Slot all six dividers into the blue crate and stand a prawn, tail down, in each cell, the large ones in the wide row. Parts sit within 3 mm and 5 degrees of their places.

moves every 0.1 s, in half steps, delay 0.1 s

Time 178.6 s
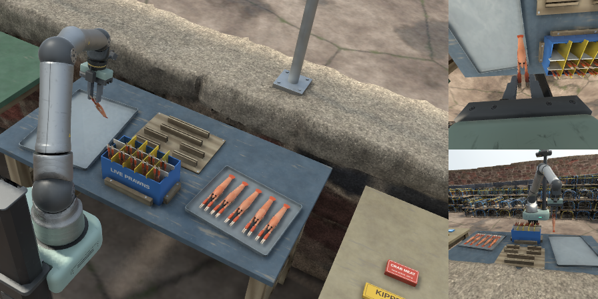C542 R411787619489597477591500458025e405696549

R562466432465502513500
R562470432466502515500
R561476434468502513500
R557482438472502512500
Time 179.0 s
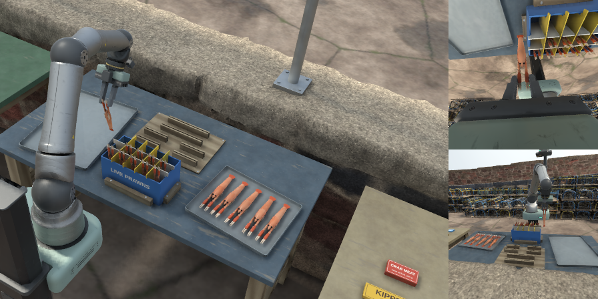C542 R424779604479586454590499457025e413696549

R543492455482502507500
R528502471492500503500
R514506486
R506506494
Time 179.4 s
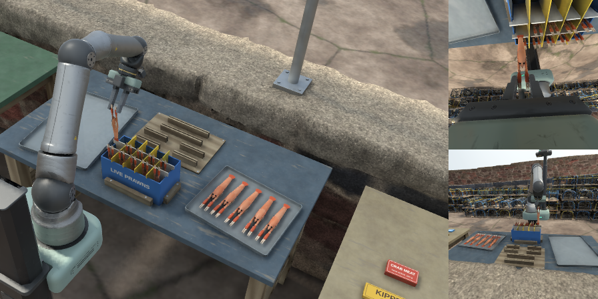C542 R432778595474579445590499456025e418697549

hold
R500502500
hold
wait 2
R501522501
